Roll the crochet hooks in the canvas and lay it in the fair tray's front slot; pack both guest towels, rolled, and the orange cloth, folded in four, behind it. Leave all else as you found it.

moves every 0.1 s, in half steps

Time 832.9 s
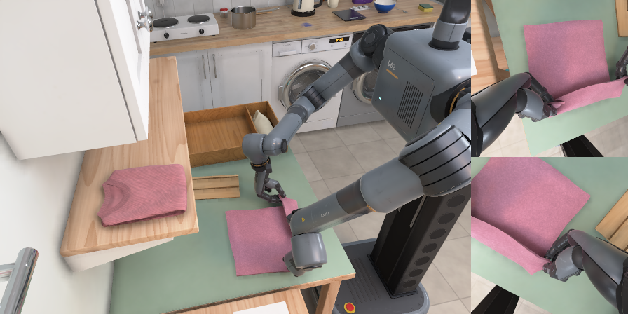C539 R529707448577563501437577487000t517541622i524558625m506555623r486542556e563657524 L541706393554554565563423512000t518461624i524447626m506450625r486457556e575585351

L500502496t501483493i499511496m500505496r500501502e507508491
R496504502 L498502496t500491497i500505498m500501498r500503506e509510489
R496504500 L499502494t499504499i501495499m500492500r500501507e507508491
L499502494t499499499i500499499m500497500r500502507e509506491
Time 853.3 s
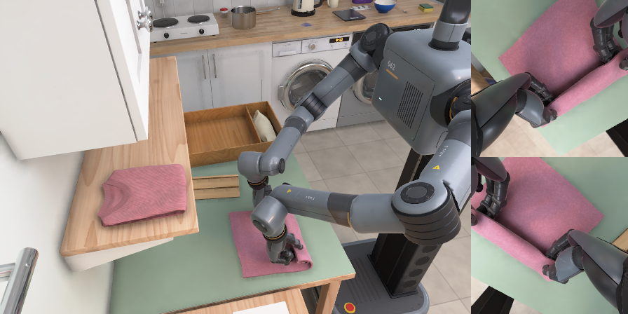C539 R527708436579560514441580489010t517535623i525562625m506561624r487541561e558654505 L533708395578560517559420511014t517468623i525438625m506438625r487459565e577613348

R488498497t500491501i501506500m500507501r500499505 L488500497t500506500i500495500m500495500r500501502
R481498496t500497500i500501500m500502500e483482494 L479500496t500502500i500498500
R475500495t500496500i500504500m500504500e473472495 L476500497t500504500i500496500m500496500
R474500497t500498500i500502500m500502500e474472497 L473498495
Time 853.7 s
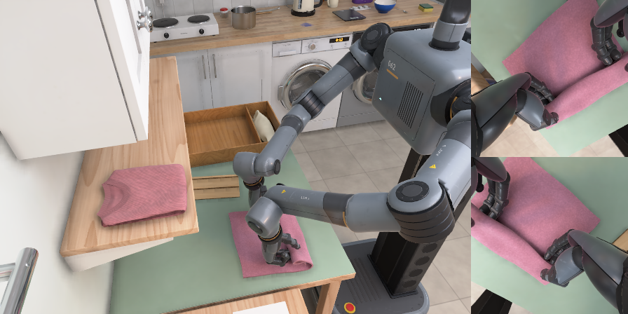C539 R523708435579560514441580489022t517527623i525566625m506566625r487540566e554651504 L529708395578560517559420511024t517473623i525433625m506433625r487460567e575614350

R482496498497500506500t500496500i500504500m500504500e487486507 L481496496499498506500t500503500i500497500m500497500e494492503
R492492499495502515500i500502500 L492492499497498514500i500498500m500496500
R500484500495502525500t500497500i500502500m500504500 L502484498497500524500t500502500i500498500
R506476499493500531500t500498500i500502500 L508478499495500531500t500503500i500498500m500497500
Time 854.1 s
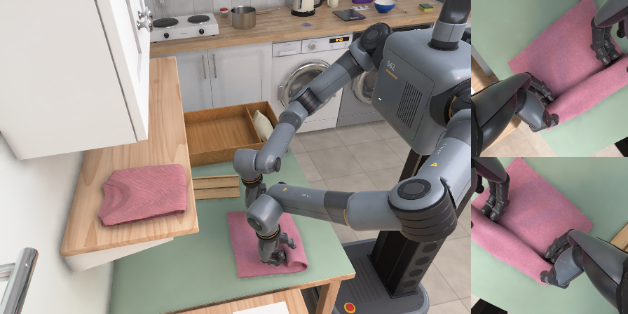C539 R520707434572568511433573487030t517524623i526570625m506570625r487540566e553650508 L527707394572568516567427513030t517476623i526430625m506429624r487460567e577611348

R510474501493500533500t500498500i500502500 L510472499494498535500m500499500
R510474501491502533500t500497500i500503500m500502500 L510474499496498535500t500503500i500498500m500498500
R508480501491502533500 L510480499495498533500
R510488499493502533500t500498500i500502500m500502500 L510488499495500533500i500498500m500498500
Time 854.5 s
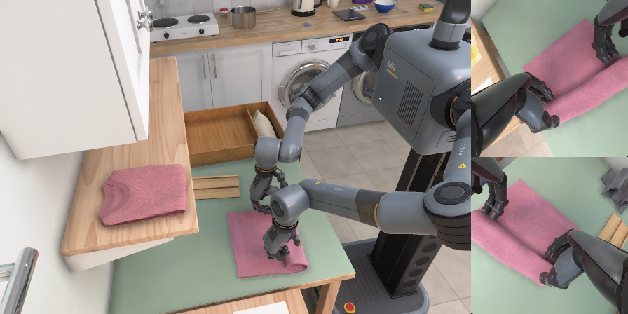C539 R521702434552585506416552484035t517521623i526573625m506573625r487540566e557653518 L528702393551585513583447516035t517479623i526427625m506427624r487460567e587605340

R512494501494500535500 L510492501494500535500
R512496501494500535500t500498500i500501500m500501500 L514498501494500535500t500502500i500498500m500499500
R514498503494500535500i500501500 L514498501494500535500i500499500e538506482
R516500502494500535500t500498500i500502500m500501500 L514498503494500537500i500499500m500499500
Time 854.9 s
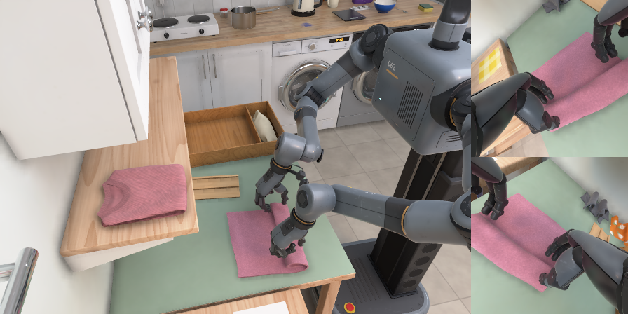C539 R523701434528596502406528482038t516519623i526574625m506574625r487540566e561655525 L530701393527596509594471518039t516481623i526425625m506426625r487460567e596606335

R518500502494500535500m500501500 L516500502494500537500i500499500m500499500
R518500502494500535500t500498500m500502500e517506526 L518500502494500535500t500502501i500498500m500498500
R520500502494500535500i500501500 L520500502494500535500
R521500504494500535500i500501500 L520502502494500537500
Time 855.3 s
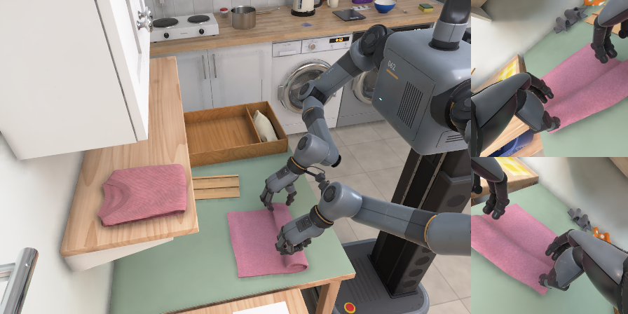C539 R526701434501600497402500482042t516517623i526576625m506576625r487540566e565657531 L533701394501600504598498519042t516483624i526424625m506424625r487460567e605610332

R524502503494500535500m500501500 L522502502492500537500
R524502503494500535500t500499500i500501500m500501500 L522502502492500535500t500501500i500499500m500499500
R523504506493500533500i500501500 L523504504493500533500e520526500
R519504504495500529500i500501500m500501500 L518504502495500529500i500499500m500499500
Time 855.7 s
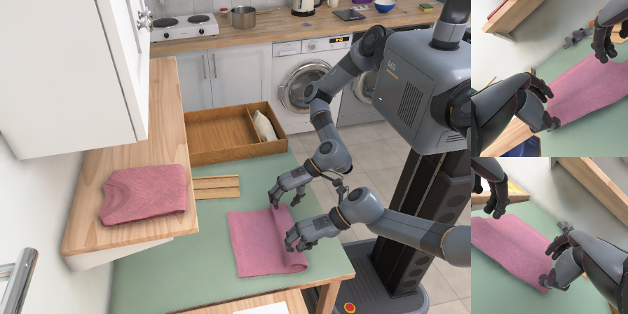C539 R531701435475597492405474482044t516517623i526577625m506577625r487540566e571660534 L537701395474597499595525518044t516484624i526423625m506423625r487460567e611617331

R516502502496500523500i500501500 L514504503496500523500
R514502501496498519500 L514504503496500519500
R510502501497498514500 L510502501497500514500
R508502503499500510500 L508500501499500510500
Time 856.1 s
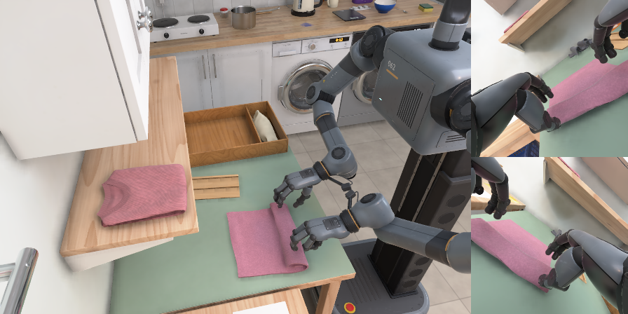C539 R533702435461591489410460482045t516516623i526578625m506578625r487540566e573661535 L540702395460592497590540517045t516484624i526423625m506422625r487460567e614621332

L504500502499500506500
hold
hold
hold
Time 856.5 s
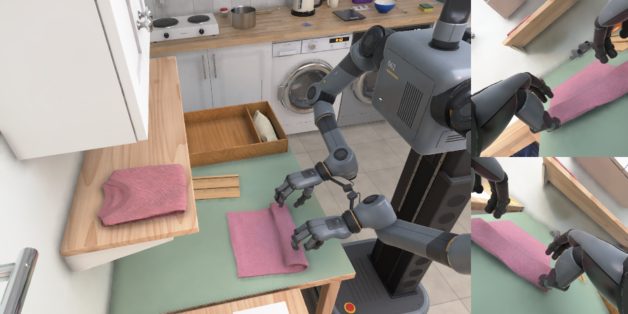C539 R534702436459591489411458483045t516516623i526578625m506578625r487540566e574661535 L540702395458591496589542517045t516484624i526423625m506422625r487460567e614622332

hold
R498500498500500498500t501498500i500501500m500501500 L498502500500500498500t501502500i500499500m500499500
R496500498500500496500t501497500i500502500m500502500 L494502499501500494500i500498500m500498500
R494502499501500492500t500497500i500503500m500503500e492496499 L490502499501500492500t500503500i500497500m500497500
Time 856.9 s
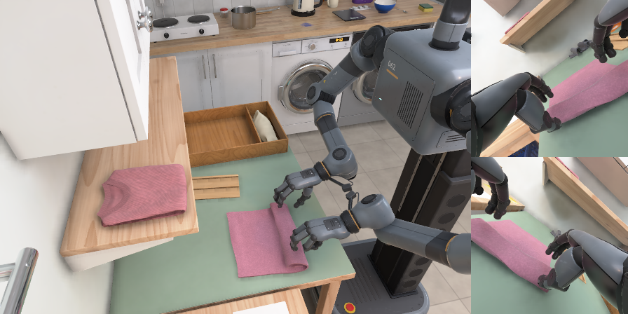C539 R533702435462592489410460483048t517515623i526579625m506579625r487540566e573661535 L539702395460592497590539517048t517485624i526421625m506421625r487460567e614621332

R490504499501502490500e490494497 L490502499501500490500
R488506499503502488500t500496500i500504500m500504500 L488506497501502488500t500504500i500496500m500496500
R488506499503500486500t500498500i500502500m500502500 L485508495503502486500t500502500i500498500m500498500
R488508497502500484500t500494500i501505500m500505500 L484508498502500484500t500506500i501494500m500494500
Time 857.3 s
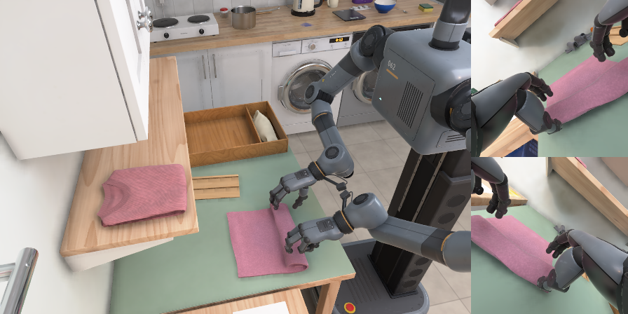C539 R531703435471595490406470483054t517511623i527582625m506583625r487540566e572660534 L537704394470595498594530517054t517489624i527418625m506417625r487460567e612620332

R486512497504502481500t500498500i500502500m500502500 L484510498504500481500t500503500i500498500m500498500
R486512497504502481500t500493500i501506500m500506500 L484512498504502479500t500507500i501494500m500494500
R488514497504502481500t500495500 L486514497502502482500
R492516499502502484500 L490516499503500486500
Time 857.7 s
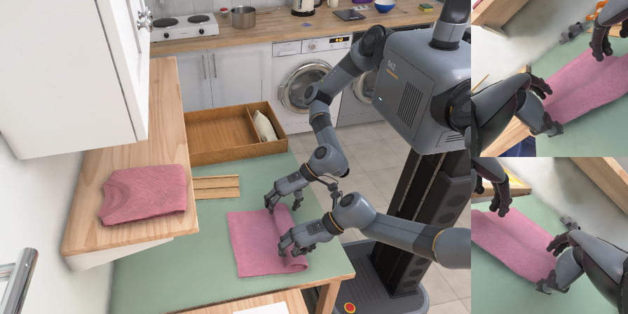C539 R529707435485599494403484483067t517505624i527589625m506589625r487540566e570660532 L534707394483599501597516517067t517495624i527411625m506411625r487460567e608618332

R492516501501500488500 L494518499503500488500m500498500
R494518499501500492500t500499500i500501500m500501500 L494518499501500490500i500499500
R496518498501500492500 L494516501501500492500e483500506
R496514500501500494500 L496514500501500494500
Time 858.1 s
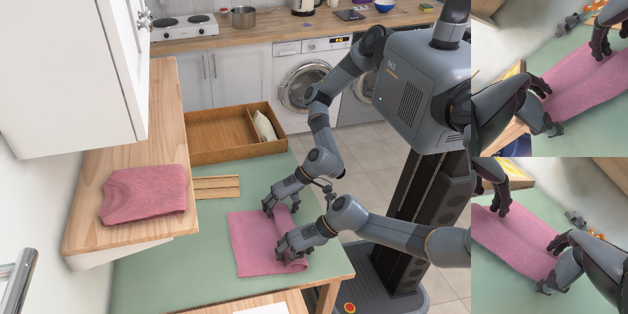C539 R528711434492600495402491483069t517504623i527589625m506590625r487540566e570660531 L533711394491600502598509517069t517496624i527410625m506410625r487460567e605618333

R496512500501500494500 L498512498501500494500
R498510500 L500512500
R500508500502500498500 L500508500500500498500
L502504500500500498500
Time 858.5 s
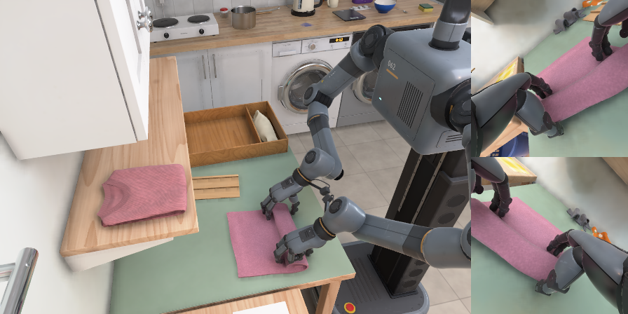C539 R527713434494600496402494483069t517504623i527590625m506590625r487540566e570660530 L533713394494600502598506517070t517496624i527410625m506410625r487460567e604619334

L500500500
hold
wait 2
R502500502t500503500i500499500m500499500 L504500500
R504500502t500507500i500497500m500497499r500500499 L506500501t500498500i500502500m500502500r500500499
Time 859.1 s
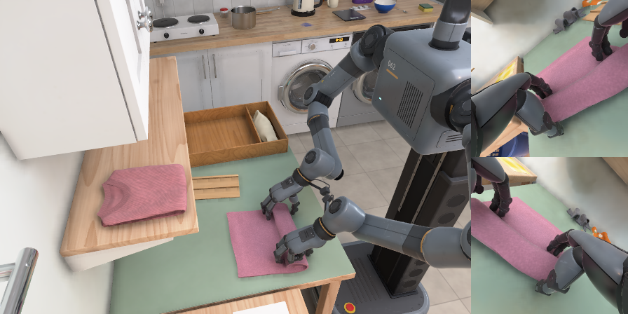C539 R527713434494600496402494483069t517504623i527589625m506590625r487540566e570660530 L533713394494600502598506517070t517496624i527410625m506410625r487460567e604619334

R506500501498500500500t500504500i500496500m500496500r500500501 L506498501500500502500t500500499r500501500
R506498501t500504500r500501500 L506498501t500497500i500504500m500505500r500501500
R504500502r500500501 L506500501t500496500i500504500m500505500r500500501
R504500502i500499500m500499500 L506500501t500495500i500504500m500505500r500499500
